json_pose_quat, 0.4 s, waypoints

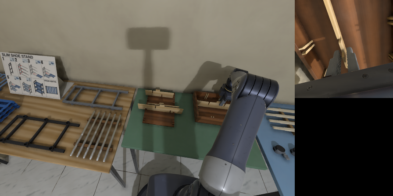R 639 -229 65, 0 0 -100, -100 1 0, 15. Base. Camera 20 165 718, 67 10 -74, 15 -99 0
{"arm": {"position": [0.639, -0.229, 0.065], "rotation": [0.003, -0.704, 0.710, 0.000], "gripper": 0.015}, "base": [0.000, 0.000, 0.000]}

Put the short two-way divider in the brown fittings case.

{"arm": {"position": [0.640, -0.228, 0.091], "gripper": 0.028}, "base": [0.000, 0.000, 0.001]}
